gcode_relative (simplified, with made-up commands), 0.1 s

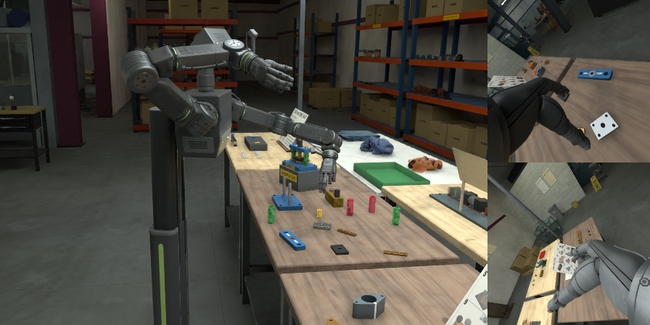R 381 -366 642, 96 14 -23, 6 -95 -30, 81, tips 13 -10 103, 18 89 104, 3 90 105, -11 90 102, -24 88 86. L 509 99 173, 0 0 -100, 15 99 0, 81, tips 13 11 103, 20 -89 104, 5 -90 105, -9 -34 58, -18 -32 55. Base. Camera 444 -1782 714, -13 96 -23, 99 14 0

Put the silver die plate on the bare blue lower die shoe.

T2 G91 G1 X0.1 Y0.3 Z-0.8
T2 M100 (index) 0.5 2.5 0.5
T2 M100 (middle) 0.0 1.5 0.0
